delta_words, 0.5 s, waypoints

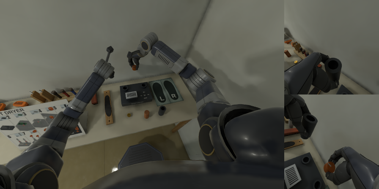R -53 442 531, 0 100 -1, -67 1 74, 27, tips 14 26 124, 23 68 125, 6 68 125, -10 43 56, -22 41 51. L -223 443 488, 21 82 53, 93 0 -37, 41, tips 15 -18 124, 24 -73 125, 6 -74 125, -10 -43 56, -22 -42 51. Base. Camera 744, 0 83 56, 100 0 0

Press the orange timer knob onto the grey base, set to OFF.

R left 1 tipaway 0 close 15t505537485i499481493m500482492r500500499l501499501 L left 1 tipaway 0 close 14t501479496i499511498m500511497r500500500l501500500 B504454500
